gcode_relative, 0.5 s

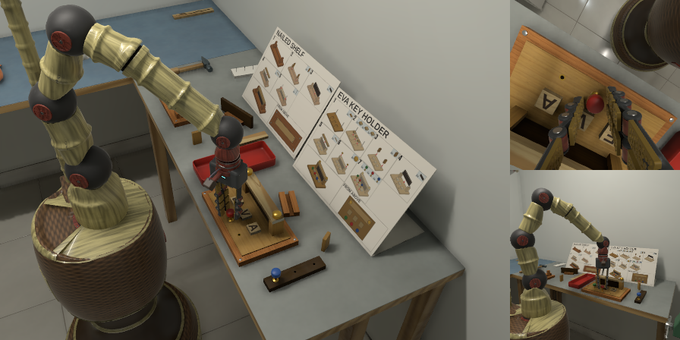R 364 -239 68, -1 0 -100, -55 83 0, 32. Base. Camera 44 -1112 1073, 30 67 -68, 91 -42 0

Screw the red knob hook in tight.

G91 G1 X-0.9 Y-0.3 Z0.1 A0.4 B-0.4 C62.9 S0.0
